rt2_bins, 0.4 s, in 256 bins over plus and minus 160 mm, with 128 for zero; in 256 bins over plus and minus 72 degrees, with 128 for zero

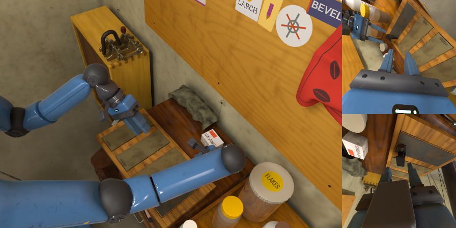R 649 -249 114, -6 47 -88, -83 -51 -22, 46. L 544 -78 204, 29 -60 -74, -44 61 -66, 33. Camera 324 -535 946, 36 49 -79, 82 -57 2

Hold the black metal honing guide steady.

0 132 123 125 120 146 117 130 128 128 128 128 128 128 166
